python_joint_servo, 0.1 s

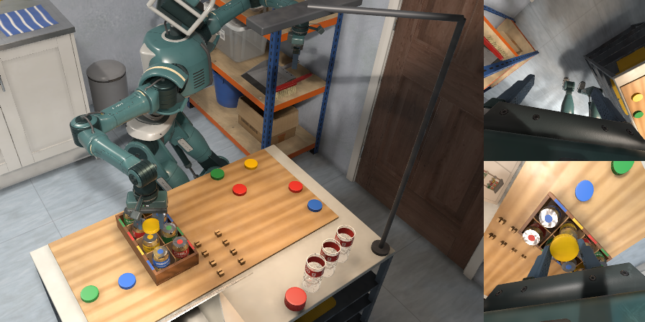R joints 88 124 -82 93 -88 95 -135, 143 -668 170, 1 0 -100, -97 -25 -2, 51. L joints 114 52 -99 98 -74 97 -134, 461 264 253, 0 0 -100, 0 -100 0, 110. Torso joints 332. Base. Camera 558 -1564 1292, -12 74 -67, 98 20 4
right.servo_j([1.529, 2.159, -1.431, 1.615, -1.533, 1.662, -2.361])
right.gripper.move(0.051)
left.servo_j([1.984, 0.914, -1.736, 1.711, -1.299, 1.698, -2.345])
left.gripper.move(0.110)
torso.move(0.332)
base.move(0.000, 0.000, 0.000)

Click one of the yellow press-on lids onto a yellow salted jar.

right.servo_j([1.524, 2.166, -1.448, 1.583, -1.541, 1.642, -2.394])
right.gripper.move(0.040)
